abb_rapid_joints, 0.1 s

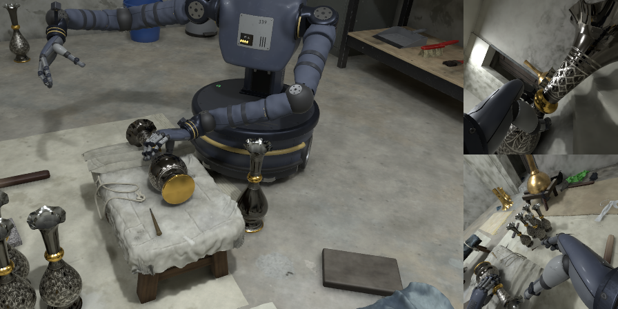R joints 2 74 14 82 108 -61 35, 529 -504 490, 25 81 -54, 87 -43 -24, 96, tips 15 -12 123, 21 106 124, 4 106 125, -13 107 122, -28 104 102. L joints 62 3 -104 76 -29 -51 91, 602 -168 286, 69 -18 -70, -51 56 -66, 39, tips 15 -18 124, 21 -69 125, 4 -75 125, -12 -79 122, -27 -81 109. Torso joints 129. Camera 1656 392 1056, -81 -24 -53, -31 95 6
T_ROB_R: MoveAbsJ [1.5,73.9,14.2,82.5,108.2,-60.9,35.4], vmax, fine, tool0;
T_ROB_R: g_MoveTo 96.0;
T_ROB_R: Set_thumb [15.0,-12.1,123.1];
T_ROB_R: Set_index [21.1,105.7,124.2];
T_ROB_R: Set_middle [4.0,106.4,125.3];
T_ROB_R: Set_ring [-12.5,106.7,121.6];
T_ROB_R: Set_little [-28.1,104.4,102.2];
T_ROB_L: MoveAbsJ [62.0,2.6,-103.9,75.7,-28.9,-50.9,90.8], vmax, fine, tool0;
T_ROB_L: g_MoveTo 38.9;
T_ROB_L: Set_thumb [15.4,-18.3,124.2];
T_ROB_L: Set_index [20.7,-69.0,125.3];
T_ROB_L: Set_middle [4.4,-75.3,125.3];
T_ROB_L: Set_ring [-12.3,-79.1,121.8];
T_ROB_L: Set_little [-27.1,-81.2,109.2];
Set_torso [128.8];

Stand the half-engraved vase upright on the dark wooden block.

T_ROB_R: Set_thumb [14.9,-12.0,123.1];
T_ROB_R: Set_index [21.1,105.6,124.3];
T_ROB_R: Set_ring [-12.6,106.7,121.6];
T_ROB_L: MoveAbsJ [61.9,2.7,-103.9,75.8,-29.0,-50.9,90.8], vmax, fine, tool0;
T_ROB_L: g_MoveTo 30.8;
T_ROB_L: Set_thumb [15.4,-22.3,124.2];
T_ROB_L: Set_index [20.7,-64.0,125.3];
T_ROB_L: Set_middle [4.4,-70.3,125.3];
T_ROB_L: Set_ring [-12.3,-74.1,121.8];
T_ROB_L: Set_little [-27.1,-81.2,109.3];
